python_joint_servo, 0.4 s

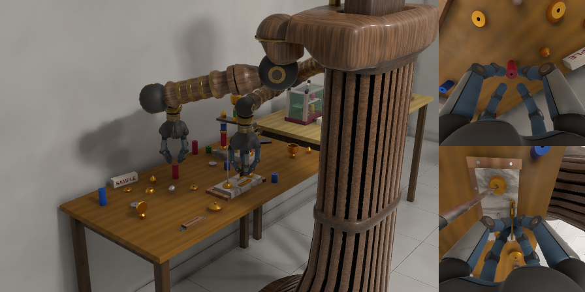R joints 29 67 -112 125 58 -87 -35, 409 5 811, 0 0 -100, -73 68 0, 7, tips 0 -13 179, 14 0 179, 1 14 179, -13 0 179. L joints 31 75 -102 85 76 -77 -32, 723 111 819, 0 1 -100, 0 100 1, 41, tips 0 30 179, 30 0 178, 0 -30 179, -30 0 179. Torso joints 353. Base. Camera -878 1619 1713, 62 -70 -36, -75 -66 -1
right.servo_j([0.506, 1.170, -1.960, 2.185, 1.018, -1.514, -0.618])
right.gripper.move(0.007)
right.move_thumb(0.000, -0.013, 0.179)
right.move_index(0.014, 0.000, 0.179)
right.move_middle(0.001, 0.014, 0.179)
right.move_ring(-0.013, 0.000, 0.179)
left.servo_j([0.536, 1.316, -1.788, 1.491, 1.319, -1.344, -0.554])
left.gripper.move(0.041)
left.move_thumb(0.000, 0.030, 0.179)
left.move_index(0.030, 0.000, 0.178)
left.move_middle(0.000, -0.030, 0.179)
left.move_ring(-0.030, 0.000, 0.179)
torso.move(0.353)
base.move(0.000, 0.000, 0.000)

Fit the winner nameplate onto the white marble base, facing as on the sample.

right.servo_j([0.506, 1.168, -1.970, 2.180, 1.007, -1.505, -0.618])
right.gripper.move(0.000)
right.move_thumb(0.000, -0.007, 0.176)
right.move_index(0.007, -0.004, 0.175)
right.move_middle(-0.002, 0.006, 0.175)
right.move_ring(-0.006, 0.003, 0.175)
left.servo_j([0.537, 1.316, -1.789, 1.492, 1.318, -1.343, -0.554])
left.move_index(0.030, 0.000, 0.179)
